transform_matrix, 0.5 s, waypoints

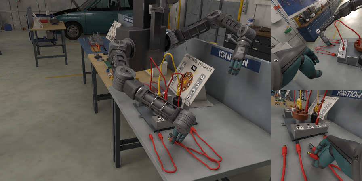R 544 -282 830, -30 -8 -95, -28 96 0, 25, tips 15 26 124, 21 67 125, 4 66 124, -12 66 121. L 571 131 1110, -12 -5 -99, -41 91 1, 28, tips 15 -25 124, 21 -69 125, 4 -68 125, -13 -68 122. Base. Camera 1126 -1072 1500, -68 62 -39, 66 75 2
right matrix: -0.914 -0.275 -0.297 0.544 -0.263 0.961 -0.081 -0.282 0.307 0.004 -0.952 0.830; gripper: 0.025; thumb: 0.015 0.026 0.124; index: 0.021 0.067 0.125; middle: 0.004 0.066 0.124; ring: -0.012 0.066 0.121
left matrix: -0.904 -0.410 -0.124 0.571 -0.407 0.912 -0.046 0.131 0.131 0.009 -0.991 1.110; gripper: 0.028; thumb: 0.015 -0.025 0.124; index: 0.021 -0.069 0.125; middle: 0.004 -0.068 0.125; ring: -0.013 -0.068 0.122
base: 0.000 0.000 0.000

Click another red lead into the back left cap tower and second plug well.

right matrix: -0.914 -0.276 -0.298 0.537 -0.263 0.961 -0.083 -0.276 0.309 0.003 -0.951 0.817; gripper: 0.026; thumb: 0.016 0.026 0.125; middle: 0.003 0.069 0.126; ring: -0.013 0.070 0.123
left matrix: -0.904 -0.410 -0.124 0.570 -0.407 0.912 -0.046 0.131 0.132 0.009 -0.991 1.110; index: 0.021 -0.068 0.125; middle: 0.004 -0.069 0.125
